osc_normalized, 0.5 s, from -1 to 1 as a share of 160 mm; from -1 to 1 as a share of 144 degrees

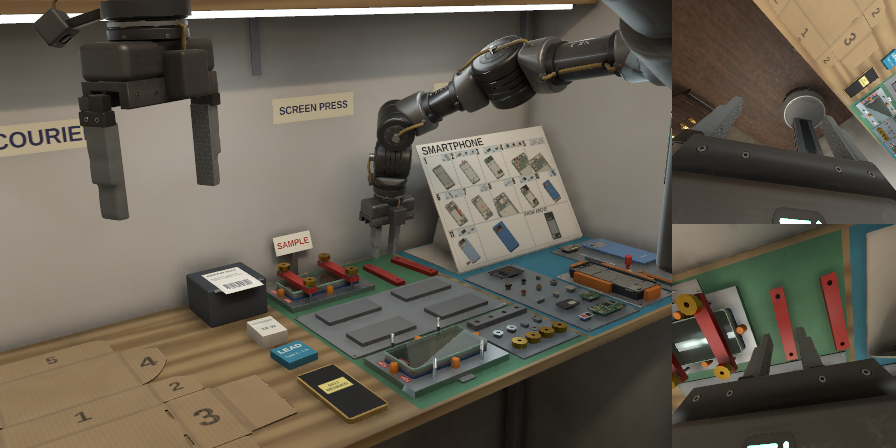R 661 -467 913, 14 -8 -99, -52 -86 0, 34. L 516 366 1258, 0 0 -100, 0 -100 0, 110. Base. Camera 133 802 1391, 43 -85 -29, -90 -44 -3

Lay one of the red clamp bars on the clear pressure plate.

[0.004, -0.004, -0.259, 0.000, 0.000, 0.000, 0.39, 0.000, 0.000, 0.000, 0.000, 0.000, 0.000, -1.00, 0.000, 0.000, 0.000]
